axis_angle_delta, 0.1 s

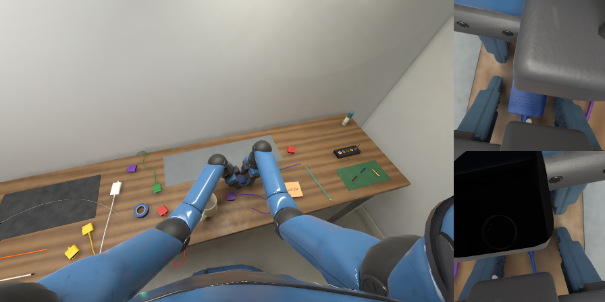R 546 -150 16, -5 22 -97, 98 21 0, 58. L 537 -104 17, 9 -39 -92, -98 -21 0, 58. Base. Camera 103 -8 867, 59 -6 -81, -11 -99 0

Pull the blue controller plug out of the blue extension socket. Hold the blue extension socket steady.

right position: -0.1 0.0 0.0; gripper: 1.8
left position: 0.0 0.0 0.1; gripper: 1.8
base: 0.0 0.0 0.0
